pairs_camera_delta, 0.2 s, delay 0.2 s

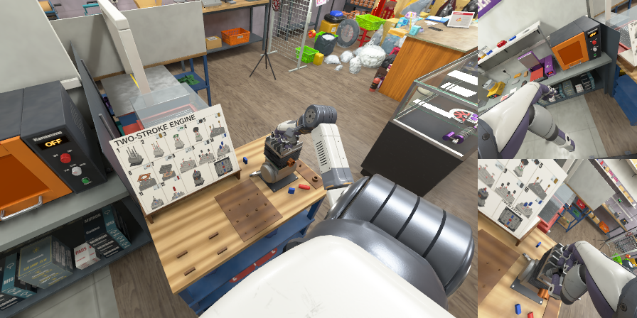R 173 -50 835, 1 68 73, -56 -60 57, 10, tips 17 30 106, 17 65 108, 6 44 74, -10 40 66, -22 39 59. L -575 321 114, 12 58 80, 70 52 -49, 96, tips 15 12 123, 21 -106 124, 4 -106 125, -13 -107 122, -28 -104 102. Base. Head -44 47. Camera 817, 0 -68 -73

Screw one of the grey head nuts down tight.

R: position x=-3 y=-1 z=+1 rotation rx=-0.7 ry=-34.7 rz=-36.4 grip=-1 thumb thumb_x=+0 thumb_y=-1 thumb_z=+0 index index_x=+0 index_y=+0 index_z=+0 middle middle_x=+0 middle_y=+0 middle_z=+0 ring ring_x=+0 ring_y=+0 ring_z=+0 little little_x=+1 little_y=+0 little_z=+0 | L: position x=+0 y=+0 z=+1 rotation rx=-0.1 ry=+0.0 rz=+0.0 | base forward=+0 left=+0 turn_left=+0.0
